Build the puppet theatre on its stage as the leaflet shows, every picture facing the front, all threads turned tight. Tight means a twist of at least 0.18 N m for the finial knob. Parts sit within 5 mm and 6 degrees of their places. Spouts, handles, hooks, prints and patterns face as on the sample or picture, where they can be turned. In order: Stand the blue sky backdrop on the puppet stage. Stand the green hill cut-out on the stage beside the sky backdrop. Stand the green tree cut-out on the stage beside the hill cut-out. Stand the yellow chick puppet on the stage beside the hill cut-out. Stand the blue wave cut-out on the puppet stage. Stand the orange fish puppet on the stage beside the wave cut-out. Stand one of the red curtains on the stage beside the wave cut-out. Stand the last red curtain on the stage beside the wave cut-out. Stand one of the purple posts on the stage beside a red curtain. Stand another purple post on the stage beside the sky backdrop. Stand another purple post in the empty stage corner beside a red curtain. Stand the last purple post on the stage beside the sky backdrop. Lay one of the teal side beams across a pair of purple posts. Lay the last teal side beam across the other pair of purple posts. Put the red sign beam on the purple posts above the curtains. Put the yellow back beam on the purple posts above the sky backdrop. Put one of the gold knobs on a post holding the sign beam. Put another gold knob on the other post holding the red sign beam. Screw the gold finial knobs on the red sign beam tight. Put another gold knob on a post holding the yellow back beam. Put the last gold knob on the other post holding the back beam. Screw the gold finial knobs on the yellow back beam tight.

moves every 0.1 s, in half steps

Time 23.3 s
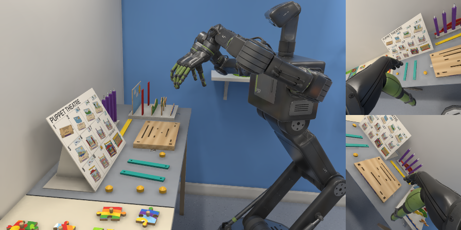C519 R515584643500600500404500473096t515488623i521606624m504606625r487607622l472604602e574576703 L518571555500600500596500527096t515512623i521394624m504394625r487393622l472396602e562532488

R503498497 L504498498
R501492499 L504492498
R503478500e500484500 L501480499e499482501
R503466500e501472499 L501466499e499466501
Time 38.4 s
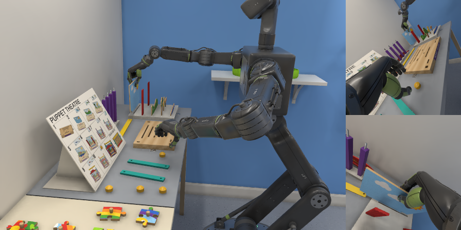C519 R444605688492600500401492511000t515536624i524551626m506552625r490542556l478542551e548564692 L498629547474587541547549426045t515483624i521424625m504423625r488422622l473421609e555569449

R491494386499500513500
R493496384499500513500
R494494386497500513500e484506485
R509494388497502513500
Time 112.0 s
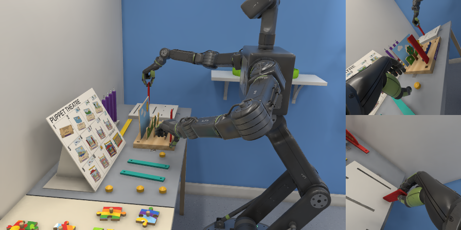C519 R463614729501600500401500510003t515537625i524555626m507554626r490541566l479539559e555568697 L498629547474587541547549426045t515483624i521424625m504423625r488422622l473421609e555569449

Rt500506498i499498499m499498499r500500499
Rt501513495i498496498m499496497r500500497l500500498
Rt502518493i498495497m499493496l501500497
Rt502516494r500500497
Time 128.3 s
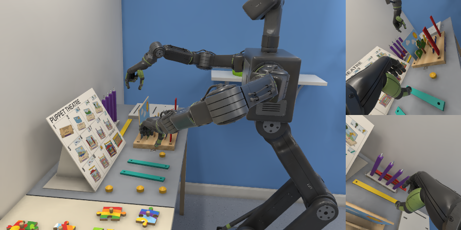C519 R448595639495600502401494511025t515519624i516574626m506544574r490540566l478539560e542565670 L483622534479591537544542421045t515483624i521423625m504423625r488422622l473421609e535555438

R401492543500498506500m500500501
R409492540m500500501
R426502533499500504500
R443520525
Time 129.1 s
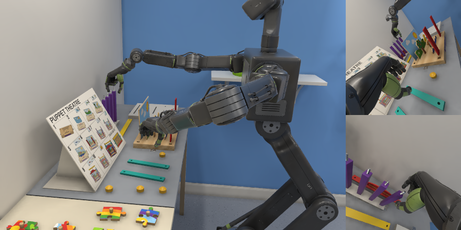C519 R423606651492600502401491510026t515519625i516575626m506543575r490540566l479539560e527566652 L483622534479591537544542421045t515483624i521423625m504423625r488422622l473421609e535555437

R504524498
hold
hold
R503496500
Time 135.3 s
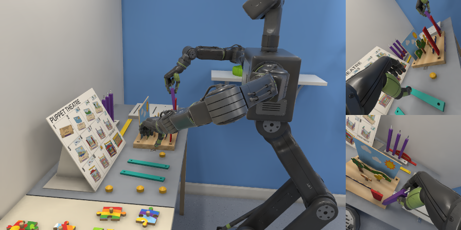C519 R500604653509597478401511507005t515531624i516558626m506545563r490543556l478542551e591558690 L483623535479591537544542421045t515483624i521423625m504423625r488422622l473421609e534555438

R499504499498504496500
R496512499497508492500
R493510502
R493504507
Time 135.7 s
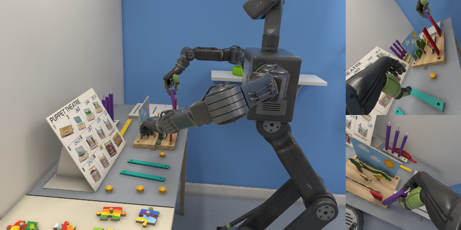C519 R499606653512596477402515510005t515531624i516558626m506545563r490543556l478542551e589560689 L483623535479591537544542421045t515483624i521423625m504423625r488422622l473421609e534555438

R497500503501500501500
R505496494506502505500
R520494478516502512500
R533494465524502518500
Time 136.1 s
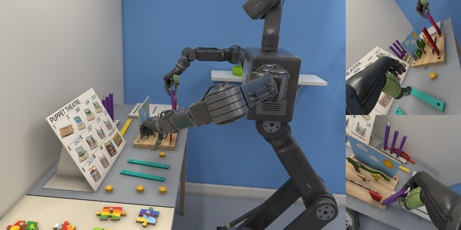C519 R500606652508598482401510512005t515531624i516558626m506545563r490543556l478542551e590559690 L483622535479591537544542421045t515483624i521423625m504423625r488422622l473421609e535555438

R538498457527504521500
R537502455525502520500
R524504470515500513500
hold
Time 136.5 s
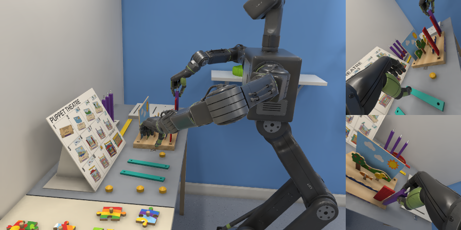C519 R506605644493600499401493513005t515531624i516558626m506545563r490543556l478542551e594557690 L483622534479591537544542421045t515483624i521423625m504423625r488422622l473421609e534555438

hold
hold
R503508500t505535484i507467482
R503514500t506537482i508464480
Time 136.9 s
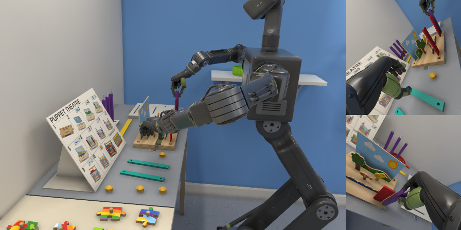C519 R506606644493600499401493513005t515532624i516558626m506545563r490543556l478542551e594557690 L483622535479591537544542421045t515483624i521423625m504423625r488422622l473421609e534555438

R503518500t506538481i508464479
R501522501
R503522503i508463479
R503522503
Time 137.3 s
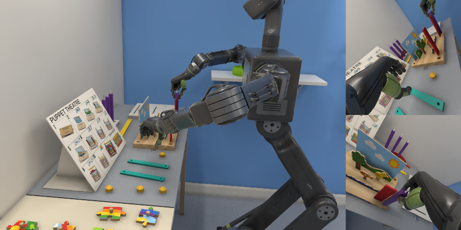C519 R506608644492600499401493513004t516532624i516558626m506545563r490543556l478542551e594558690 L483622534479591537544542421045t515483624i521423625m504423625r488422622l473421609e534555438

hold
hold
hold
R501510501
R501502501
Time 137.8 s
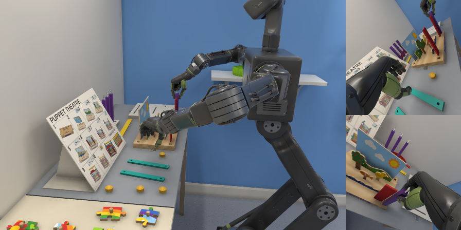C519 R506608644492600499401492513004t516533624i516558626m506545563r490543556l478542551e594558690 L484622534479591537544542421045t515483624i521423625m504423625r488422622l473421609e534556438

R501496501
R503492500
R503492500
hold
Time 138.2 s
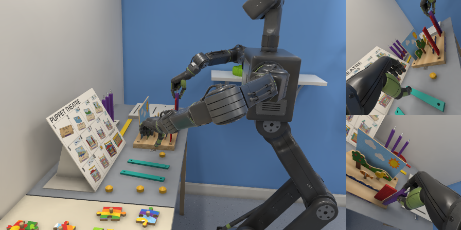C519 R506608644494600499401494513004t516532624i516558626m506545563r490543556l478542551e594558690 L483623535479591537544542421045t515483624i521423625m504423625r488422622l473421609e534555438

hold
R501496499t503520493i504479492
Rt499500500i500499500
R501498499t499498500i499502500
R503496500t499496499i497503499
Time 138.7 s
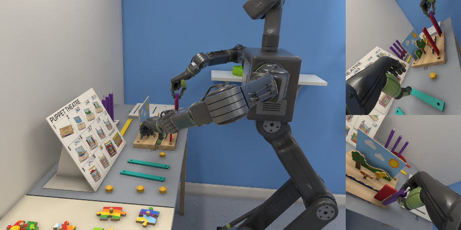C519 R506608644493600499401493513008t516530625i517560627m506545563r490543556l478542551e594558690 L483622535479591537544542421045t515483624i521423625m504423625r488422622l473421609e535555438

R503482500t500491500i498510499m500500502r500499502l500499501
R503466500t500485500i498518498m500501504r500496504l501497503
R504450498t500490500i499514499m500499504r500499505l500499504
R497440497t500496500i500506500m500498508r500499503l501499503
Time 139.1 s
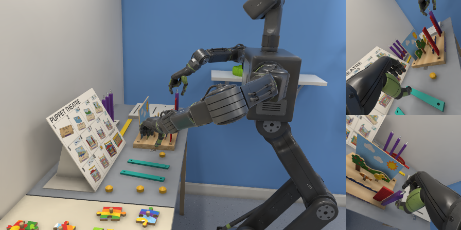C519 R506601644493600499401493513028t515518624i515576625m506545566r490541559l478540553e594557690 L483622535479591537544542421045t515483624i521423625m504423625r488422622l473421609e535555438

R471448496m500498507r500501505l501499506
R442464494e429518496
R413480490500498500500i500499500m500500502e409528489
R396492488501498501500r500500502e398534479
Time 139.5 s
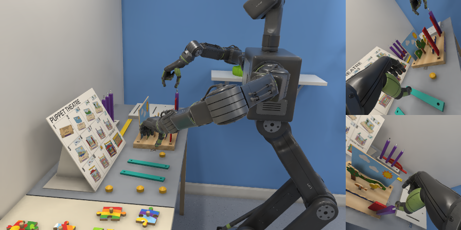C519 R494593643493600499401494513027t515518624i515576625m506543573r490541564l479539559e580561688 L483622535479591537544542421045t515483624i521423625m504423625r488422622l473421609e534555438

R390502488m500500501r500499501e398532471
R390500488503500503500r500499501e403524465
R391498487r500499501e408518459
R391496487502498504500e409508452
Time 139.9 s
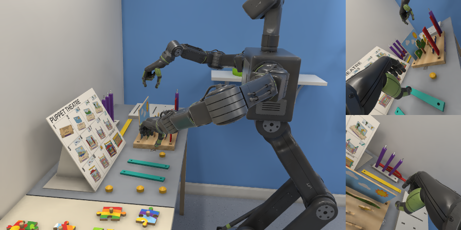C519 R469593641493600499401494512026t515518624i515575625m506543574r490540566l479539559e558566680 L483623535479591537544542421045t515483624i521423625m504423625r488422622l473421609e535555438

R390500488
R390500491
R389500490
R389500490503500503500
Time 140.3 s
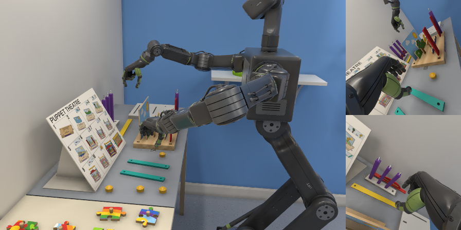C519 R444594638493600500401493511026t515518624i515575625m506543574r490540566l479539559e540566667 L483623535479591537544542421045t515483624i521423625m504423625r488422622l473421609e535555438

R393498491
R403502492502500504500
R433520494
R463538499502500504500
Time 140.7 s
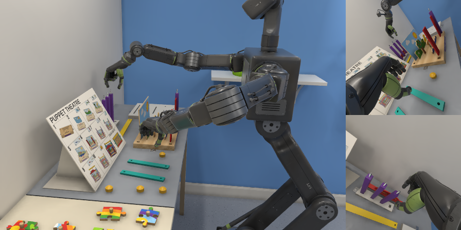C519 R424596636493600500401493510026t515518624i515575625m506543574r490540566l479539559e525563650 L483623534479591537544542421045t515483624i521423625m504423625r488422622l473421609e535555438

R486550504
R499552504
R501544501
R501532501
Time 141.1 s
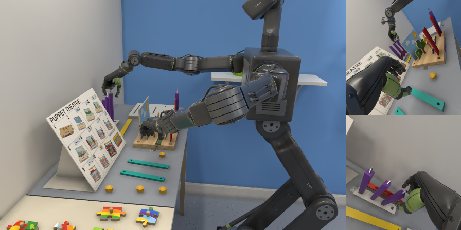C519 R422607636492600501401492510026t515518624i515575625m506543574r490540566l479539559e525568648 L483622535479591537544542421045t515483624i521423625m504423625r488422622l473421609e535555438

R503516500
hold
hold
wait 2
Rt500505500i500495500
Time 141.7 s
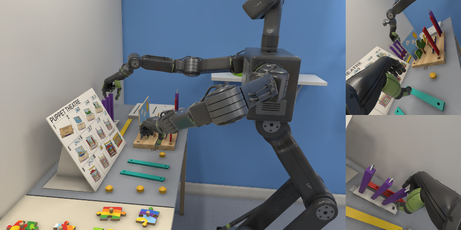C519 R422609636492600501401491510026t515518624i515575625m506543574r490540566l479539559e525570648 L483623534479591537544542421045t515483624i521423625m504423625r488422622l473421609e535555438

hold
Ri500495500
Rt500504500i500495500
Rt500504500i500495500
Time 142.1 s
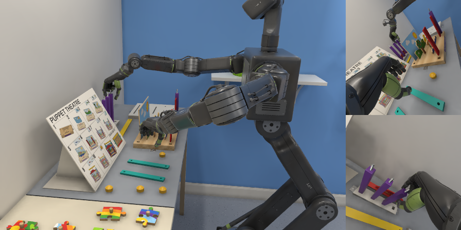C519 R422609636491600501401491510018t516523624i515570625m506543574r490540566l479539559e525570648 L483623534479591537544542421045t515483624i521423625m504423625r488422622l473421609e535555438

Ri500495500
Rt500504500i500495500
Rt499504500i500495500
Rt499504500i500495500
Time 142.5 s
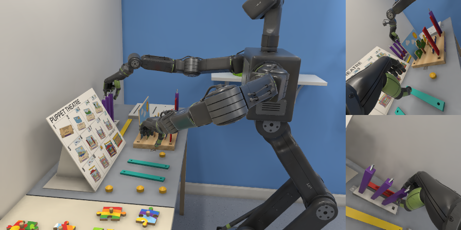C519 R422609636491600501401491510011t515528624i515563626m506543574r490540566l479539559e525569648 L483623534479591537544542421045t515483624i521423625m504423625r488422622l473421609e535555438

Rt499505500i500495500
Rt500504500i500495500
Rt500501499i500498499
Rt501512496i502487495m500500498r500500499l500500499
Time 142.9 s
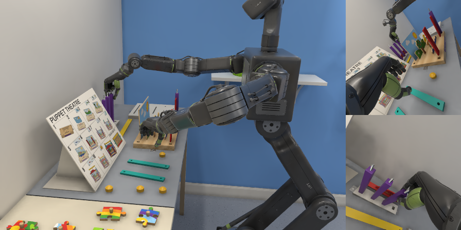C519 R422609636491600501401491510007t515530625i515560626m506543574r490540566l479539559e525569648 L483623534479591537544542421045t515483624i521423625m504423625r488422622l473421609e535555438

Rt502523491i504477490m500500497r500500497l500500498
Rt504531487i506472486m500500497l501500497
Rm500500497r500500497
Rt504529488i505472486m500500497r500500497l501501497
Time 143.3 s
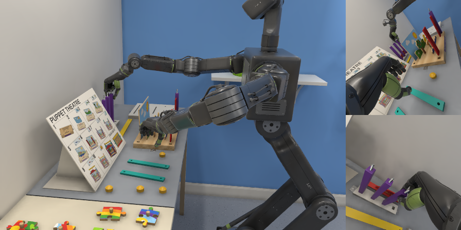C519 R422609636492600501401491510004t515532624i516558625m506543571r490540563l479539557e525570648 L483623534479591537544542421045t515483624i521423625m504423625r488422622l473421609e535555438

Rm500500497r500500497
Rm500500497r500500497l500500498
R501494501m500500497r500500497l500500498
R501482501
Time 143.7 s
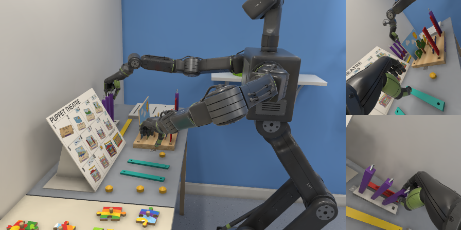C519 R422609636492600501401491510004t515532624i516558625m507544567r490540559l479539554e525569648 L483623534479591537544542421045t515483624i521423625m504423625r488422622l473421609e535555438

R506468500m500500497r500501498l500501498e499478504
R519466506499500501500e511484523
R536470516496500504500
R564480530493500507500m500501498r499501499l500501499
